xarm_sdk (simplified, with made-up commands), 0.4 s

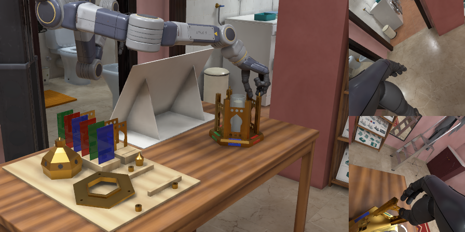R 696 -146 154, 10 2 -100, 97 24 10, 14, tips 15 32 125, 24 61 126, 6 61 125, -10 40 66, -21 39 60. L 243 549 171, 0 0 -100, -50 -86 0, 96, tips 15 12 123, 21 -106 124, 4 -106 125, -13 -107 122, -28 -104 102. Base. Camera 336 -1516 553, 6 94 -33, 100 -6 1
right.set_servo_cartesian([695.6, -145.5, 153.7, 174.4, 0.3, 103.8])
right.set_gripper_position(123)
right.move_thumb(15.0, 32.2, 124.7)
right.move_index(23.9, 60.9, 125.9)
right.move_middle(6.1, 61.3, 125.4)
right.move_ring(-9.8, 40.4, 66.2)
right.move_little(-21.2, 39.4, 60.1)
left.set_servo_cartesian([243.2, 548.8, 171.0, 179.9, 0.1, -30.2])
left.set_gripper_position(850)
left.move_thumb(15.1, 12.0, 123.1)
left.move_index(21.1, -105.7, 124.2)
left.move_middle(4.0, -106.2, 125.3)
left.move_ring(-12.5, -106.9, 121.5)
left.move_little(-28.1, -104.4, 102.2)
base.move(0.0, 0.0, 0.0)

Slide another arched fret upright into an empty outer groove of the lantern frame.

right.set_servo_cartesian([696.4, -144.9, 175.4, 174.5, 0.3, 103.8])
right.set_gripper_position(122)
right.move_thumb(14.9, 32.0, 124.7)
right.move_index(24.4, 61.3, 125.9)
right.move_middle(6.0, 61.4, 125.4)
right.move_ring(-9.8, 40.5, 66.0)
right.move_little(-21.0, 39.3, 60.2)
left.set_servo_cartesian([243.6, 548.7, 170.9, 179.9, 0.1, -30.2])
